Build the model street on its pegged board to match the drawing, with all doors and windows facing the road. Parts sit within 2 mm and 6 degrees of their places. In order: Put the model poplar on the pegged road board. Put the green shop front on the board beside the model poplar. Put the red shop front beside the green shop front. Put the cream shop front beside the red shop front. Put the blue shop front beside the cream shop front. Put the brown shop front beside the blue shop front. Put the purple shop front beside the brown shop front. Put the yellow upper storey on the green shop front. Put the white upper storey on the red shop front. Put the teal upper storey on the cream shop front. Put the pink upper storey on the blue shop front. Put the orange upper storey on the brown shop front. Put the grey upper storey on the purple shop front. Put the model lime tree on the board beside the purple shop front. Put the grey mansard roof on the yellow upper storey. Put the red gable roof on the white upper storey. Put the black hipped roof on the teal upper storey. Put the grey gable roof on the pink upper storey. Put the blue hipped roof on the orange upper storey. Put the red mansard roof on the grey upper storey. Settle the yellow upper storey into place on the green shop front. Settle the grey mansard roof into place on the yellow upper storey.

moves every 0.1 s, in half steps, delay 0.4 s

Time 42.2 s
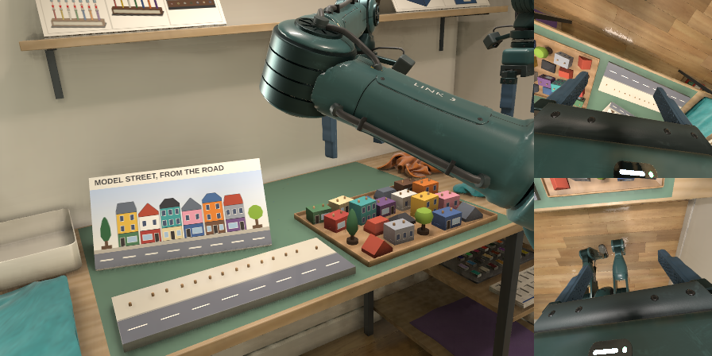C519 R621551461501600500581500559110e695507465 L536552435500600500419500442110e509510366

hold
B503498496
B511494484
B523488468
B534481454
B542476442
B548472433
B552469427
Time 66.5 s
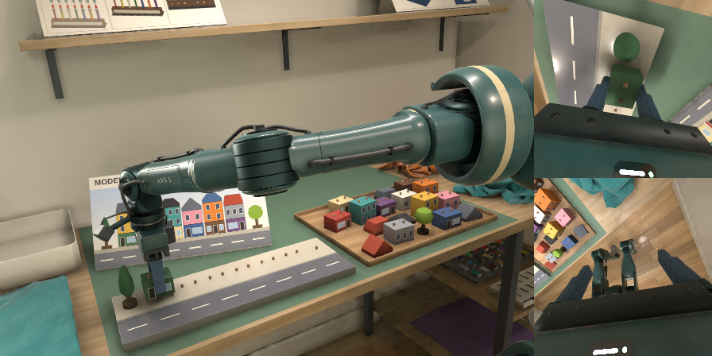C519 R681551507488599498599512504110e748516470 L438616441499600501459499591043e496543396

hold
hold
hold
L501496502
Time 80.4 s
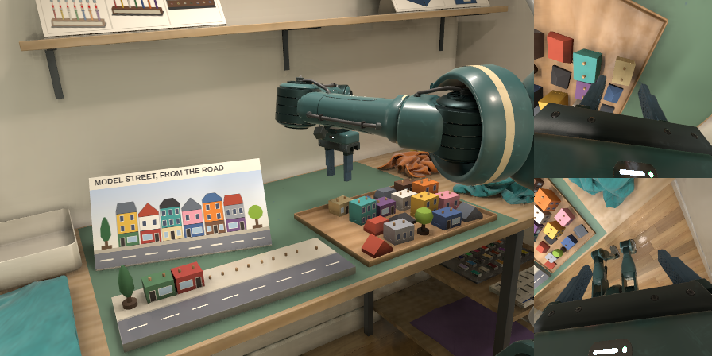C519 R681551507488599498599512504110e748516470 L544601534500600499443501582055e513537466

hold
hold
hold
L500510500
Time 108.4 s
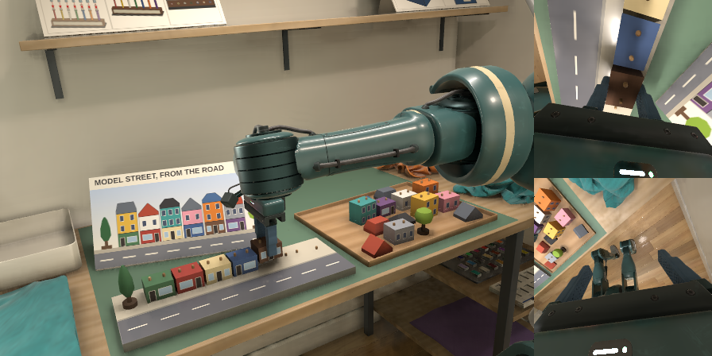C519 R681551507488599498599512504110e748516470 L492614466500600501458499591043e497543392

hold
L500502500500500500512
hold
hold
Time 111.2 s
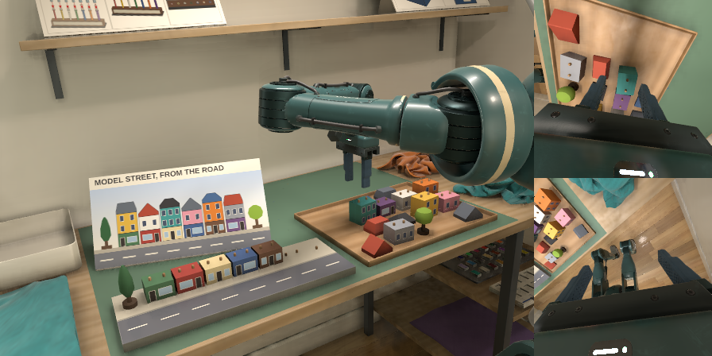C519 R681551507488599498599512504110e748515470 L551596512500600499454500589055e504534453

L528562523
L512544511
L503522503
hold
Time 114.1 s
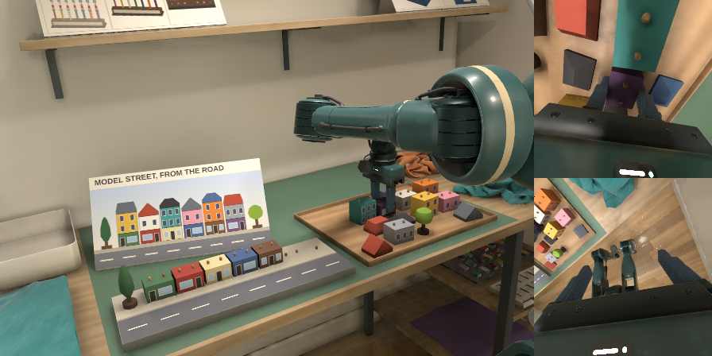C519 R681551507488599498599512504110e748515470 L571621527500600499452501588043e522546474

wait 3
L500476500e496478498
L500448500
L497422500
L492412494
L469420474500502500500
L447440451
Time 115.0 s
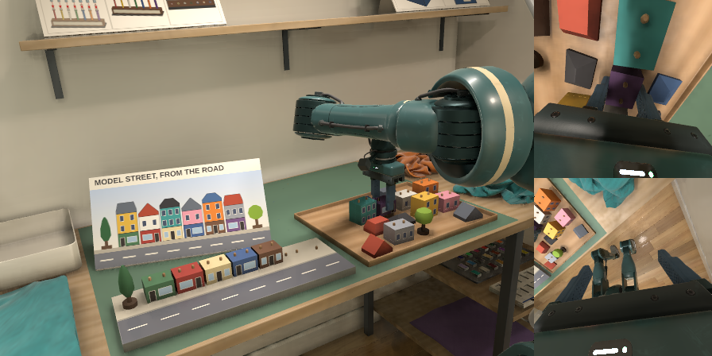C519 R681551508488599498599512504110e748516470 L571618527500600500452500588043e522545474

L428462435500502500500
L423478429e438488419
L422486428498502501500e443490412
L422488428498502501500e448498410
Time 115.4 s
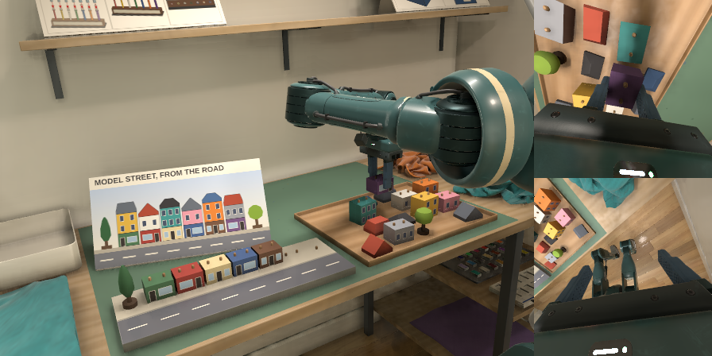C519 R681551508488599498599512504110e748516470 L567602523500600500453500588043e518537471

L422490428497502500500e453506403
L419488428499502498500
L422490428500504500500
L423488429
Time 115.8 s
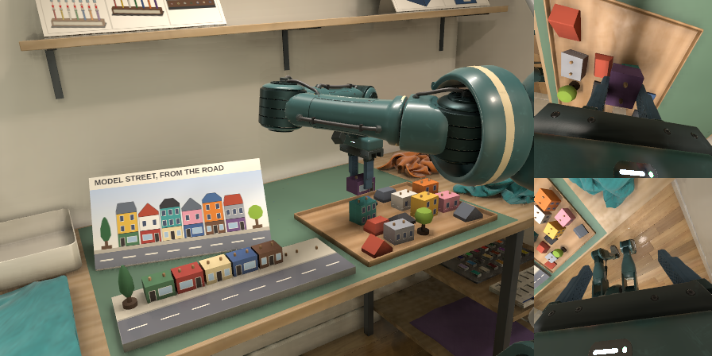C519 R681551507488599498599512504110e748515470 L551597509500600500454499589043e505534454

L422490428498502501500
L423496429
L424518434498502501500
L428542441
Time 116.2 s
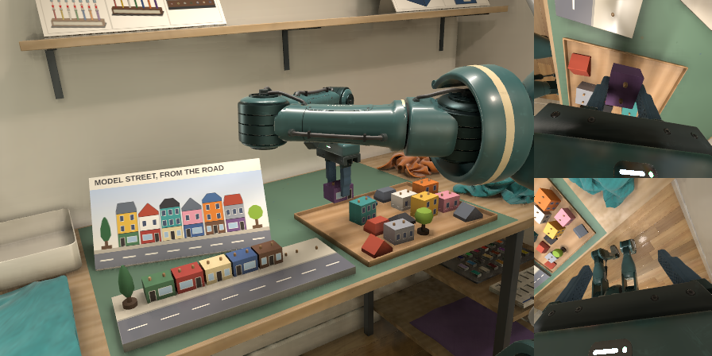C519 R681551507488599498599512504110e748515470 L535595494500600500456500590043e496536432

L444564456
L460576472500502500500
L473568484
L482554489
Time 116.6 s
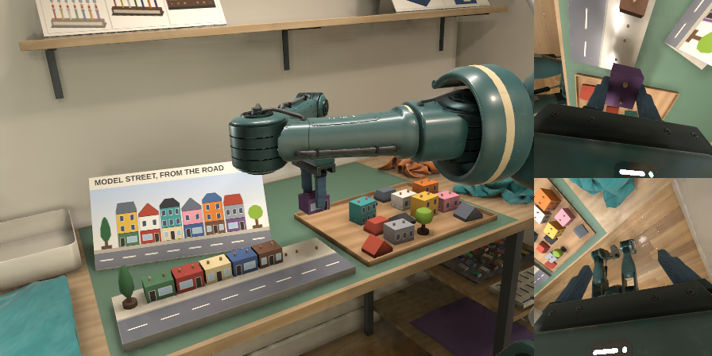C519 R681551507488599498599512504110e748515470 L519596480500600500457500590043e494540411

L492528497
L497510500
hold
hold
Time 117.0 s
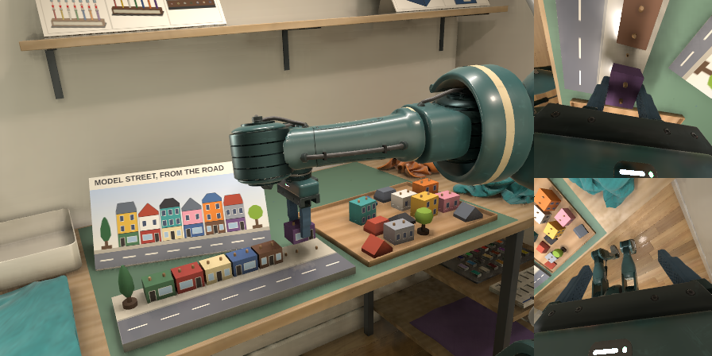C519 R681551507488599498599512504110e748515470 L511610475500600500458500591043e495542402

hold
L489500494
L480502489
L478502487
L484502490
L490508495
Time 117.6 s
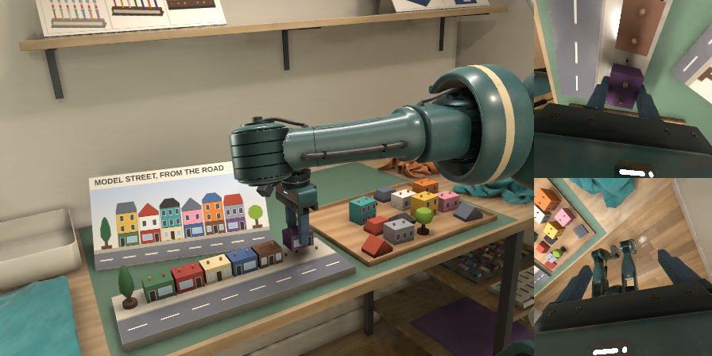C519 R681551507488599498599512504110e748515470 L510613474500600500458500591043e495542402

L497514500
L500520500
L502520499
L502514499
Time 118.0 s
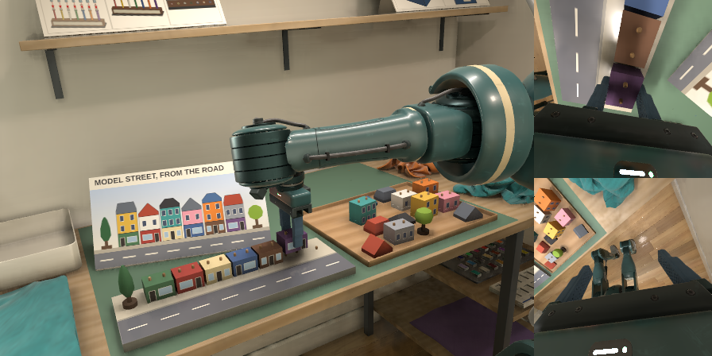C519 R681551507488599498599512504110e748515470 L507613472500600500458500591043e495542399

hold
hold
L499500498502498499512
hold
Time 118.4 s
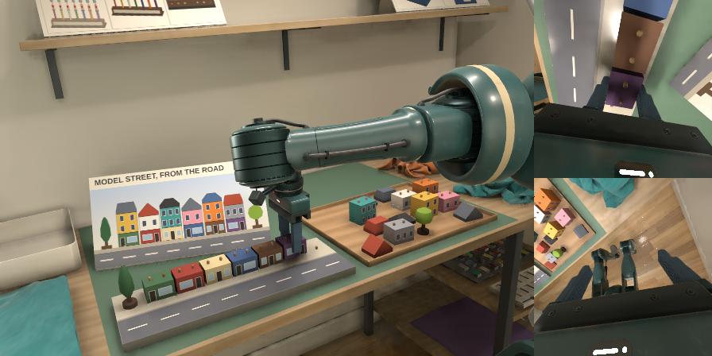C519 R681551507488599498599512504110e748515470 L506617472500600500458500591043e495542400

L500500500500500500500
hold
L501496502
L500474500
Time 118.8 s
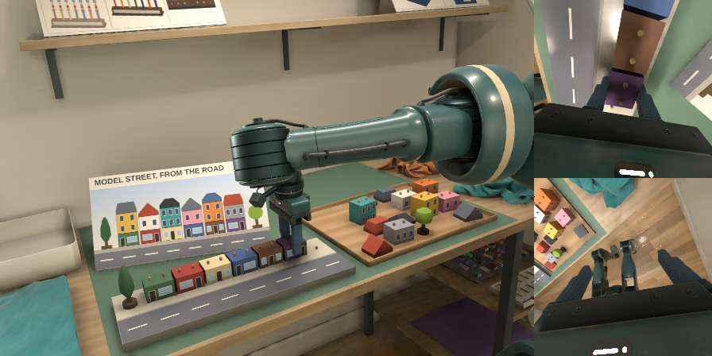C519 R681551507488599498599512504110e748515470 L506617472500600500458500591047e495542400

L503450503
L523436514
L549438526500498500500
L574458539500496500500
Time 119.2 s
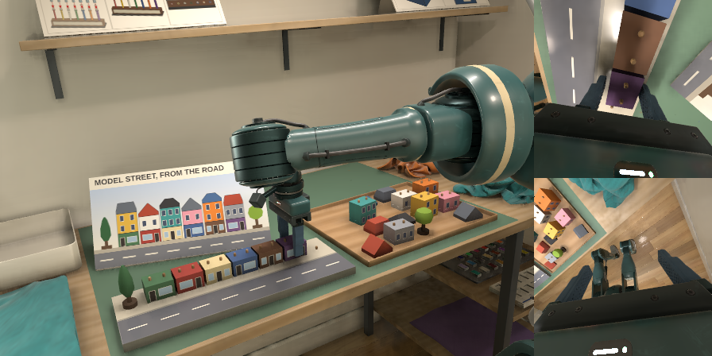C519 R681551507488599498599512504110e748515470 L506617472500600500458500591055e495542400

L590478549
Re498500501 L598494552499496498500e495488595
L602498554499496498500
L600496554500496500500
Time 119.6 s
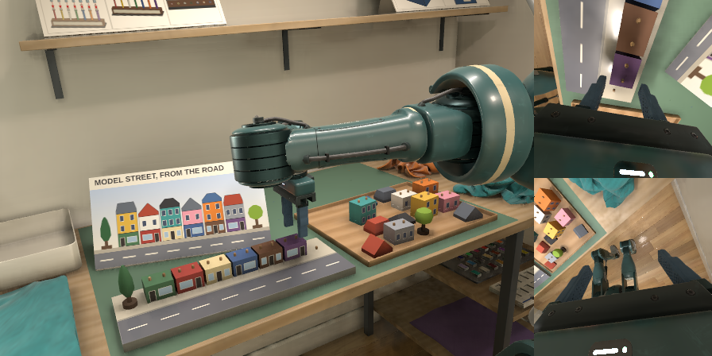C519 R681551507488599498599512504110e748515470 L511606475500600501457499590055e495541401

L603498551500496500500
L598496552502496499500
L600496554502496499500
L600498554500494500500e545484610
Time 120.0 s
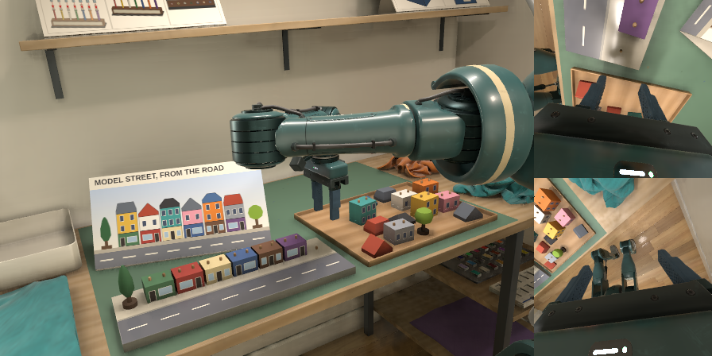C519 R681551507489599498599512504110e748515470 L530603485500600500454500589055e494539419

L601498553
L600496554500496500500
L598498552500496497500
L598498552502496499500
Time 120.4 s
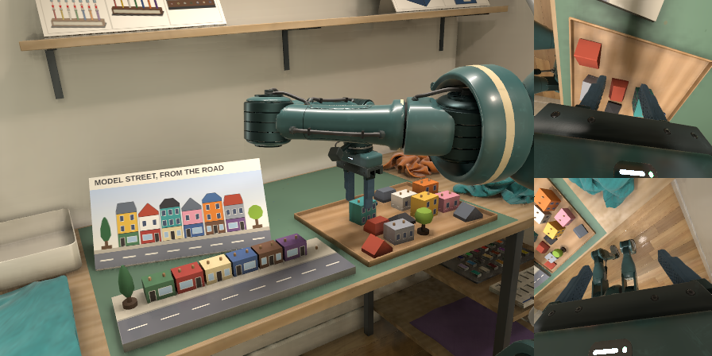C519 R681551507488599498599512504110e748515470 L548602494500600500452500588055e499537442

L600500551502496499500
L596506549e580500571
L587516546500498500500
L565524536
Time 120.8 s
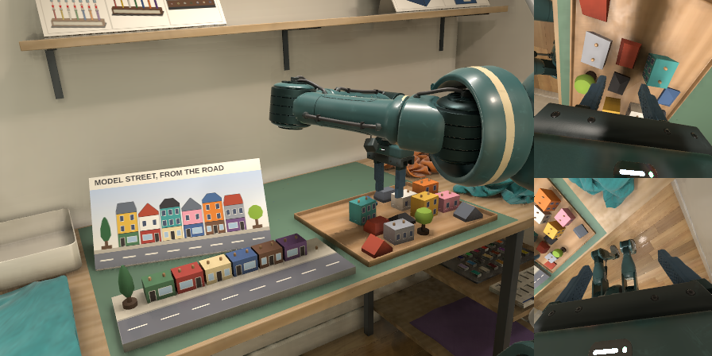C519 R681551507488599498599512504110e748516470 L572602507500600499449500586055e511535464

L544530523
L520520511
L505508503
hold
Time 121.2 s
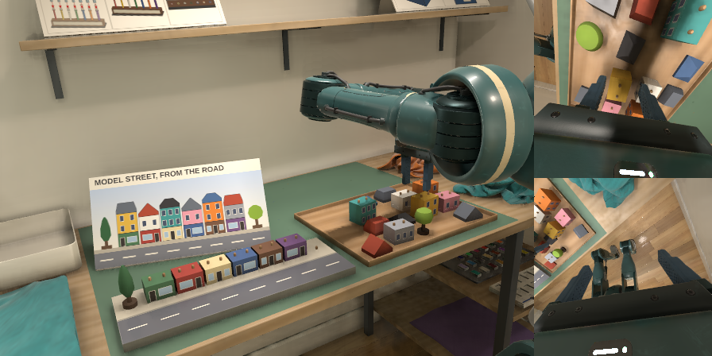C519 R681551507488599498599512504110e748515470 L592603517500600499447500585055e528536479

hold
L497512500
L496526501502500499500
L496536501
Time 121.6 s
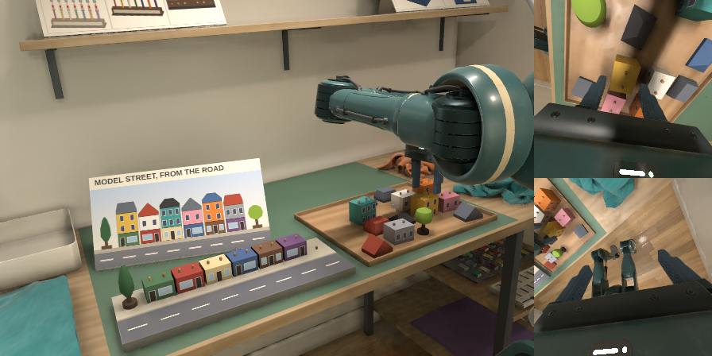C519 R681551507488599498599512504110e748515470 L598607520500600499447500585055e534539483

L497538500
L499534498
L500526500
L500512500
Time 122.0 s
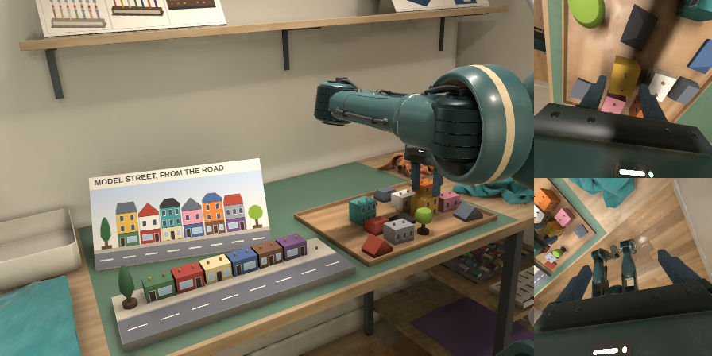C519 R681551507488599498599512504110e748515470 L597610520500600500447500585055e534540482

hold
hold
L500500500
L500500500500500500460
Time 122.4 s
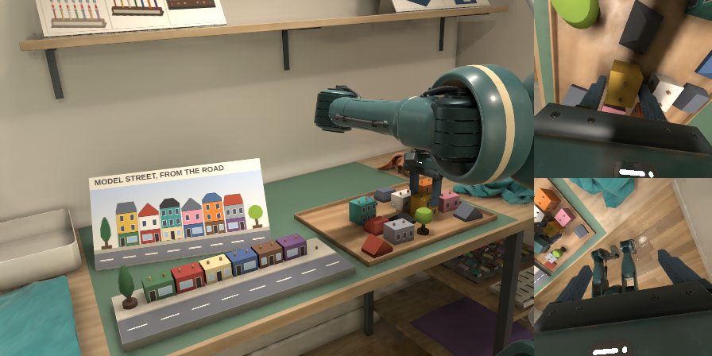C519 R681551507488599498599512504110e748515470 L597616520500600500447500585055e534544483

L500500500500500500460
L500500500500500500460
L500500500500500500460
L500500500500500500490
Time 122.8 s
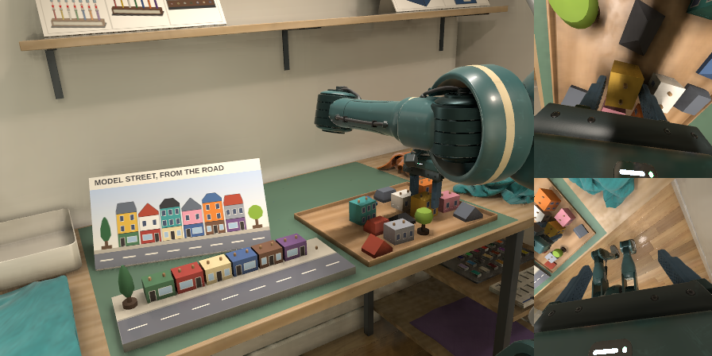C519 R681551507488599498599512504110e748515470 L597617520500600500447500585055e534544482

L500500500500500500490
L500500500500500500490
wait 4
L500474500e497478500
L498444501
L489416496500502500500
L475410487
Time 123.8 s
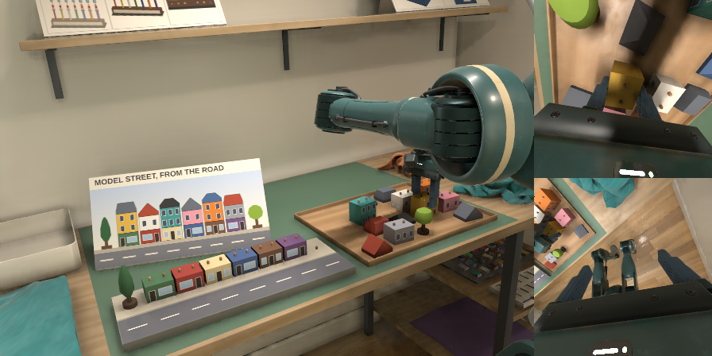C519 R681551507488599498599512504110e748515470 L597617520500600500447500585043e534544482

L445426473
L419452459500502500500
L401478450e417486429
L400492449498502501500e423490424
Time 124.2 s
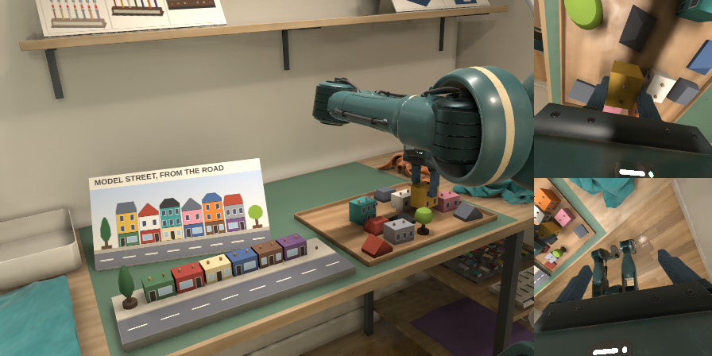C519 R681551508488599498599512504110e748516470 L597609520500600500447500585043e532538482

L399500447498502501500
L399502447
L395500448498502501500
L397502449498502501500
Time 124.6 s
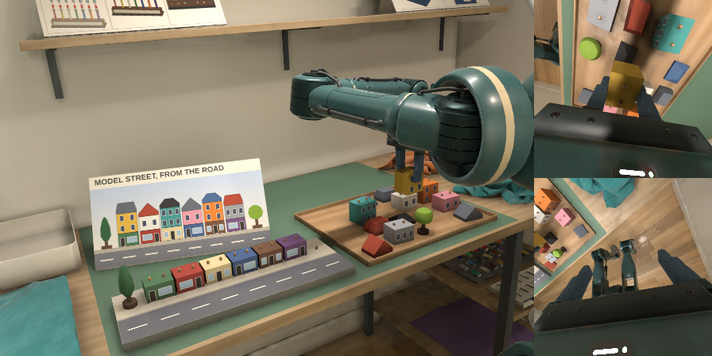C519 R681551507488599498599512504110e748516470 L581596512501600501448499586043e518533471

L397502449498502501500
L399500447500502500500e463508390
L399500447500504500500e471508390
L400500449
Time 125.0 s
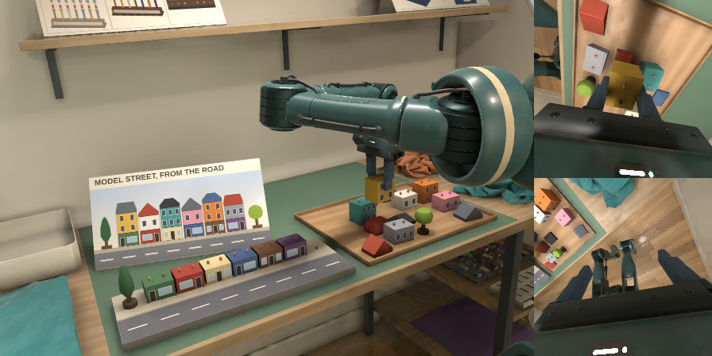C519 R681551507488599498599512504110e748516470 L560596501500600501450499586043e504534452

L397500449498502501500
L397500449498502501500
L397500449
L397500449498502501500
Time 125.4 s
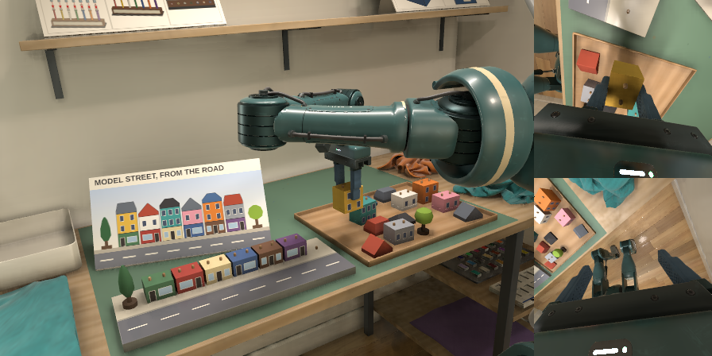C519 R681551507488599498599512504110e748516470 L539596491501600501451499587043e495537429

L397500449498502501500
L397500449500504500500
L397500449e515514444
L399500447e515518450
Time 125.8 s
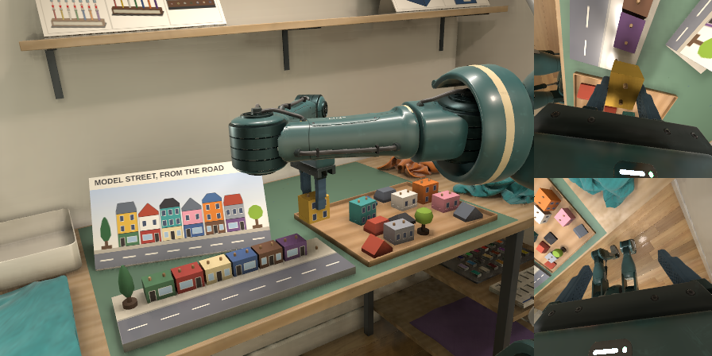C519 R681551507488599498599512504110e748515470 L518596480500600500453500588043e494540408

L400500449500502503500
L399500447
L396500447498502501500
L397500449498502501500
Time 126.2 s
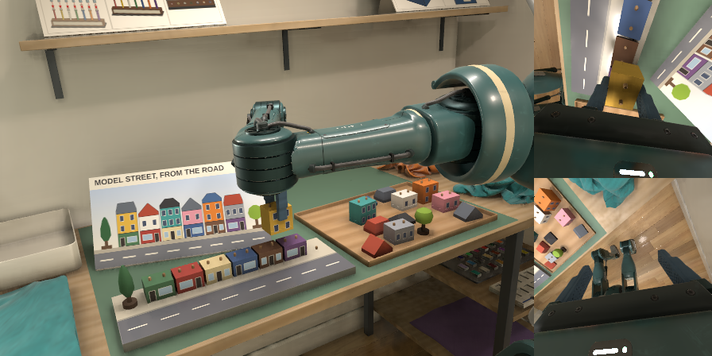C519 R681551507488599498599512504110e748515470 L496596470501600500455500589043e497543394

L397500449
L397500449498502501500e501504502
L403502452
L408506455500502500500
